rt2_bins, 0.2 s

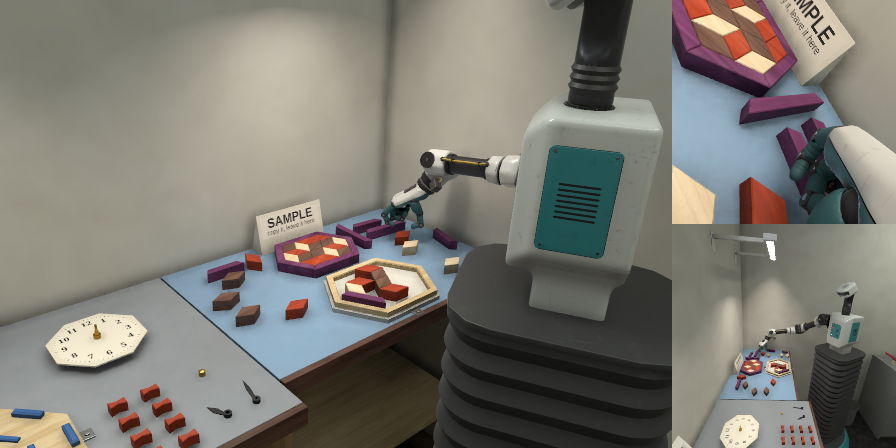R 411 -616 43, 0 0 -100, 99 17 0, 28, tips 16 17 107, 16 77 107, 7 44 74, -10 40 66, -21 39 59. Base. Camera 11 919 730, 34 -85 -39, -93 -38 2

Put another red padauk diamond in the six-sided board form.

0 128 128 118 128 128 128 180 128 128 128 128 128 128 128 128 128 128 128 128 128 128 128 128 128 128
